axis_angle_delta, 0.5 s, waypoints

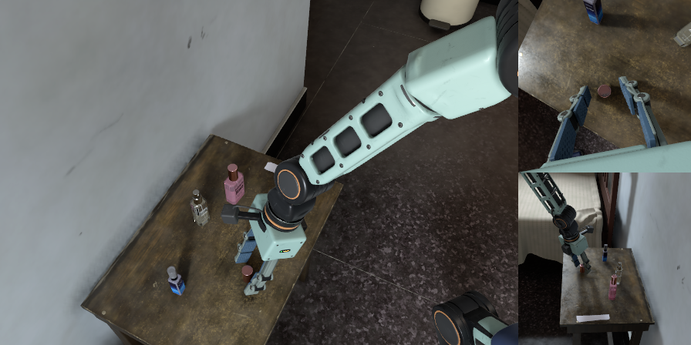R 337 551 544, 2 33 -94, 100 -2 1, 55. Camera -27 632 1350, 57 -17 -80, -31 -95 -2

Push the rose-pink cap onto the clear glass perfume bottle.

position: 0.0 0.0 0.0; gripper: 0.0
